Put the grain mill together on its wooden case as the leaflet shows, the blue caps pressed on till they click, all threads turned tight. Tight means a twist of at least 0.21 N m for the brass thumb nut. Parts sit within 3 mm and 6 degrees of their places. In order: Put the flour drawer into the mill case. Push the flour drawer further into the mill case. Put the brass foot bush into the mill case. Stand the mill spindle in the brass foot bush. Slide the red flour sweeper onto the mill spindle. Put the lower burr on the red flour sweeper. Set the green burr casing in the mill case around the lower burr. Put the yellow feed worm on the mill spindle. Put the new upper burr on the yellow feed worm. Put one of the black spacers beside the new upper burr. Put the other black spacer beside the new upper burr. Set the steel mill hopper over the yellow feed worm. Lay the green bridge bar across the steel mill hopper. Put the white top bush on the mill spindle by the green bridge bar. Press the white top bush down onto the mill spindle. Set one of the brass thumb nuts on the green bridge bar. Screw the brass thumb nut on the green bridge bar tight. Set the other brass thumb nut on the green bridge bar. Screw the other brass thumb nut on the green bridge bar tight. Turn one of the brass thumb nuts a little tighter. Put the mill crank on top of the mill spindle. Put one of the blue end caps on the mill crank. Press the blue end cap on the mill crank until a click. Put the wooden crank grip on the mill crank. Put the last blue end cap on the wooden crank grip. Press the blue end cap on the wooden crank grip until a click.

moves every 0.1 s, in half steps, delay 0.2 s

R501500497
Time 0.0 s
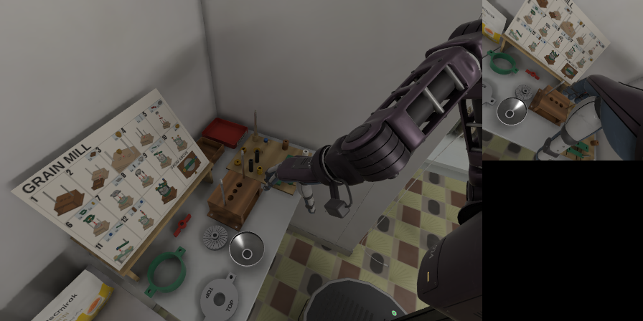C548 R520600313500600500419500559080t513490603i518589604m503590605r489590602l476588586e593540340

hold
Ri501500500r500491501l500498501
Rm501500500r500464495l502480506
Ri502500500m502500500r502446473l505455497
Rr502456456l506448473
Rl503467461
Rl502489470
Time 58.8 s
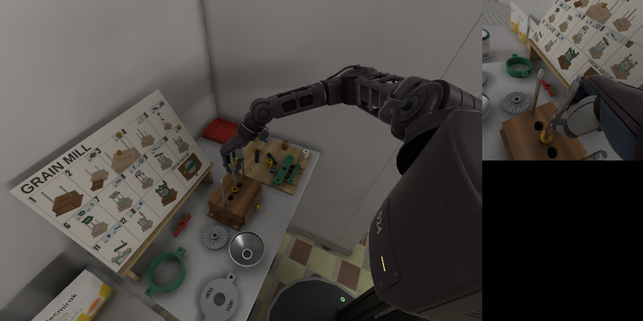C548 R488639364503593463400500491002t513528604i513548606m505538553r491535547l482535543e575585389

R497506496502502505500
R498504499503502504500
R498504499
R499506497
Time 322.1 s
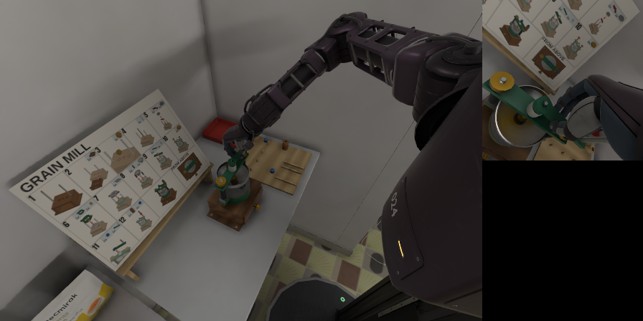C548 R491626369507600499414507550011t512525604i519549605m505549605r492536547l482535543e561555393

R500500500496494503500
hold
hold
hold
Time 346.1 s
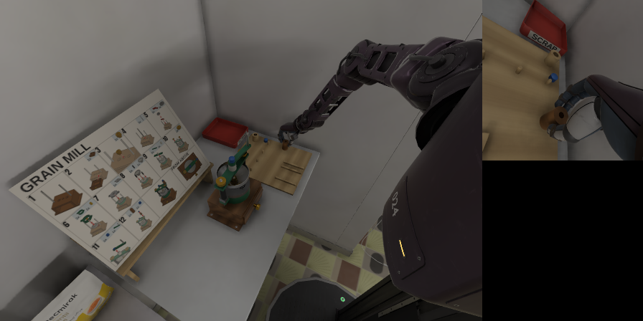C548 R540673429500600500439500579023t513520604i520556606m505556606r492533556l483533550e575569390

Rt500504499i499498499m500498499
Rt501510498i499497499m500497498r500500498l500500498
Rt501516496i499497498m500497497
R497486496i499495498m500495497r500500497
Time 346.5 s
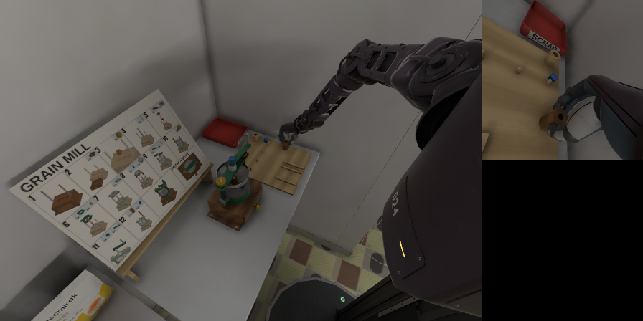C548 R540673429500600500439500579020t512519605i520552606m505552606r492533556l483533550e575569390

R496468495i499493498m500493498l501500498
R486438488t501512497i499492498m499492498r500500498
R474412477502502501500r500500498l501500498
R461390463
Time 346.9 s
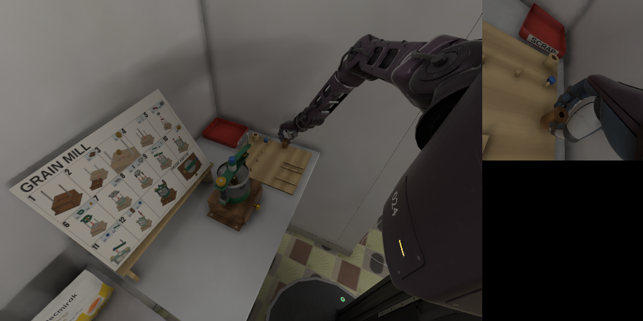C548 R540669429500600500439500579019t513522604i520553606m506554606r492533553l483533548e576567390

R454380452m500493497r500500498l500500498
R449376447500500500500
R448376444499498502500r500500498l500500498
R447374443
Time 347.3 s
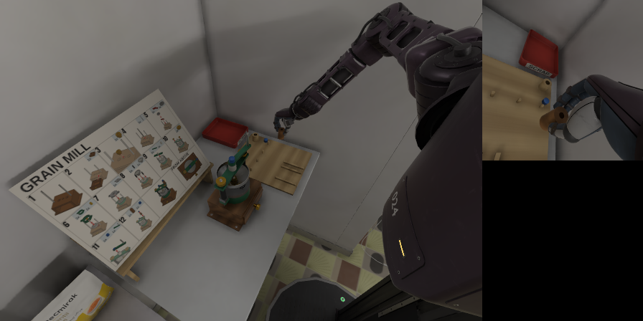C548 R532648422499600501440499580018t513522604i520552606m505553606r492533551l483533546e584552393

R445378442498496504500
R441376440498492504500r500501499l500501499
R441380438500488504500
R441386433498486504500
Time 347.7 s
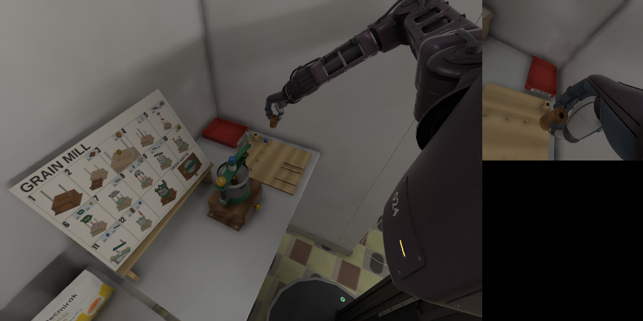C548 R522623411497600500439498579018t513522604i520552606m505553606r492533549l482533544e595545390

R438392425498482504500
R432414417497476501500r499501499l500501499
R424444406500470496500
R431482414502472492500
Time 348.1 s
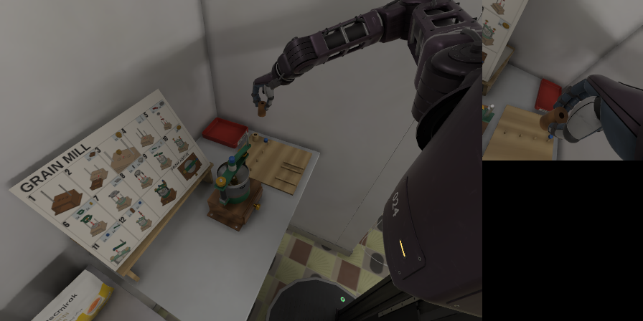C548 R510601398495600499431497572018t513522604i520552606m505553606r492534548l482534543e595543390

R451520439504482493500
R476532469502490496500r500501499
R493522487
hold
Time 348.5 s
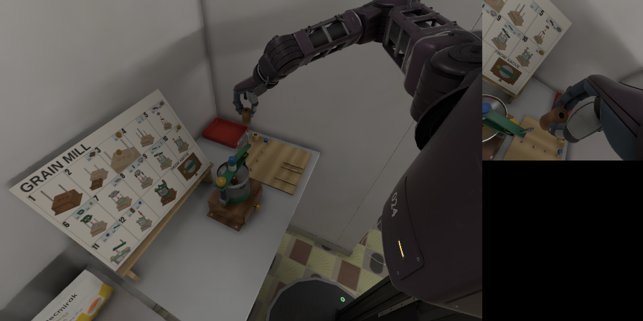C548 R499599383500600500420500561018t513522604i520552606m505553606r491535547l482535543e582545393

hold
hold
R503500499496500503500
R507504499494500506500
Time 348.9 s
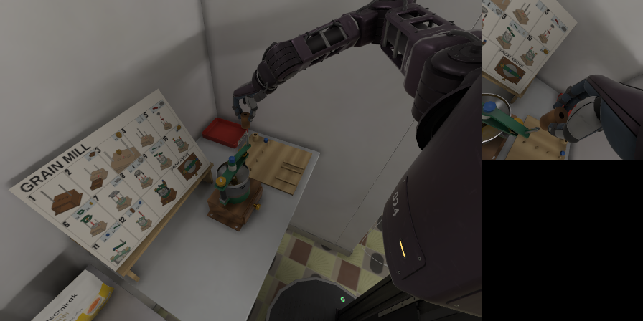C548 R499601383500600500420500560018t513522604i520552606m505553606r491535547l482535543e580546394

R512508500493500508500
R513512498493500508500
R508518498494500506500
R503524495496500503500
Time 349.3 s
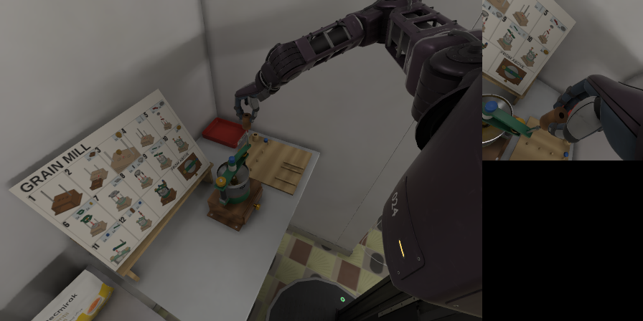C548 R500602383496600497420499560018t513522604i520552606m505553606r491535547l482535543e583546393

R499524497
R497522496
R497520496
R497522496
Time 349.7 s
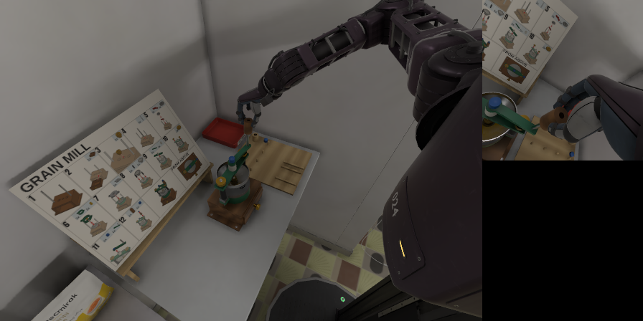C548 R501607383494600494420499560018t513522604i520552606m505553606r491535547l482535543e585546393

R495528497501500498500
R491538500
R488540500t502511498i499496499m500494498r500501500
R488540500501500498500t501509498i499497499m500495498
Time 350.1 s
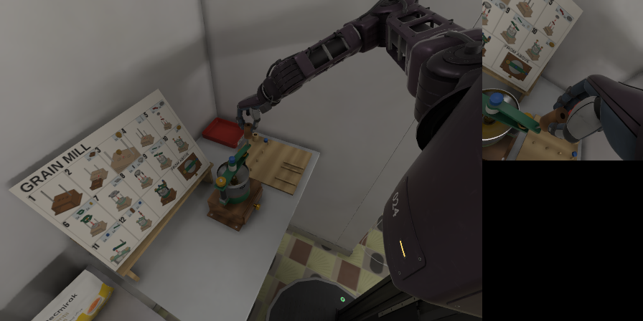C548 R500611382494600494420499560018t513522604i520551605m505553606r491535547l482535542e583547393

R494530499t501510498
R496522498
R499510497
hold
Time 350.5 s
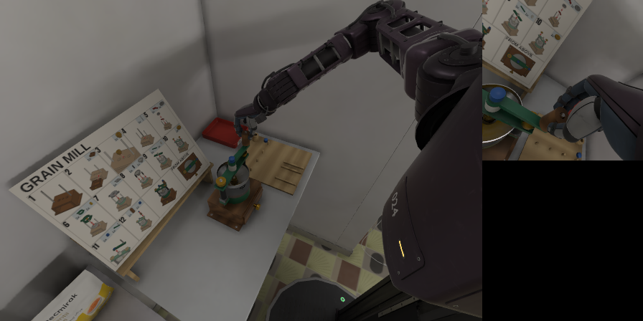C548 R498619383496600495420500560018t513521605i520552605m505553606r492536547l482535543e579550393

hold
R499502497t500505499i500498499m500498499
Rt500499500i500499500m500499500
Rt500498500i500502500m500502500
R499500497t500496500i500504500m500504500
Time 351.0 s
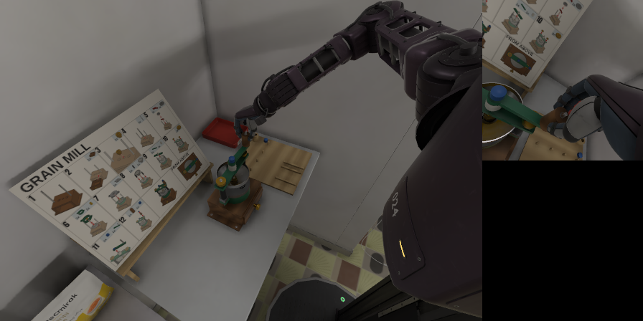C548 R498620382495600495420499560019t514521605i520552605m505553606r492536547l482535543e578550393

R498498499t500493500i500511500m500511500r500500501l500500501
R500494500t499494500m500509500r500500503l500499502
R504478502t499499500i500506500m500505500r500499503l500498505
R511464506498502499500r500498505l500499503
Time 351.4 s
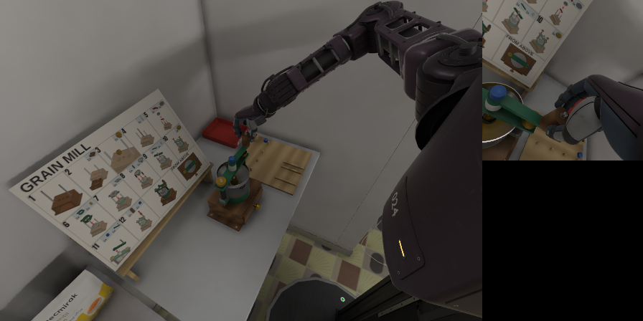C548 R498620383496600495420500560031t513515605i520559606m505560606r492536547l482535543e578551393

R518458521497514501500r500499503l500500502
R524464539495528502500l501500501
R532472563492544502500r500500502
R537484582490552501500l500500501
